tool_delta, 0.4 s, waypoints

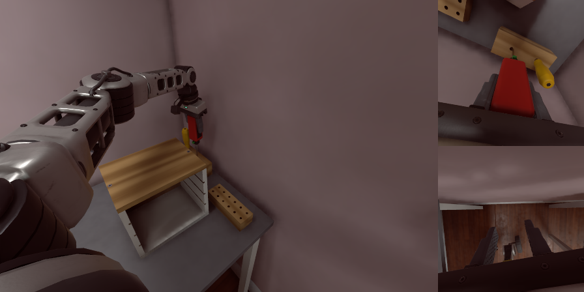R 393 272 16, 19 95 24, 78 0 -62, 45. L -93 368 651, 9 99 14, -78 -1 62, 42. Base. Head 39 35. Camera 1361, 0 58 82, 100 0 0

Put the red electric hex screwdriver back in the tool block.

R500500500 L502498511502500500490 B500500500 E500500
